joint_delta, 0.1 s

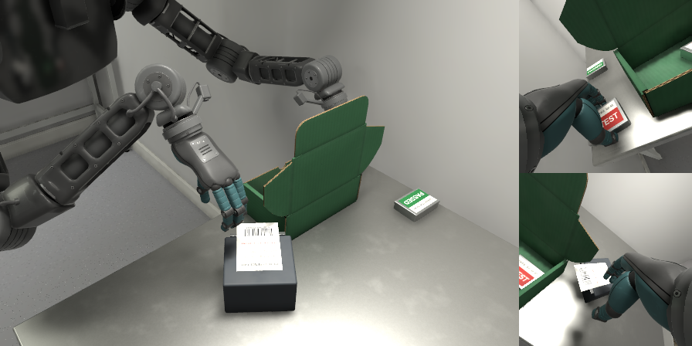R joints 41 24 -37 113 16 -106 53, 555 -149 136, 0 0 -100, 97 -26 0, 65, tips 15 7 125, 21 87 126, 4 87 125, -12 87 122. L joints 35 30 -26 85 37 -68 5, 654 255 15, 1 -1 -100, -96 27 -1, 52, tips 16 -12 125, 21 -79 125, 4 -79 125, -13 -79 121. Torso joints 335. Camera 882 -613 630, -38 70 -60, 88 48 0

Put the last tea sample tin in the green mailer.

R495490506504491501525501t500500500i500500500m500500500r500500500 L507503502508503487502485t500481498i500510499m500507499r500503500
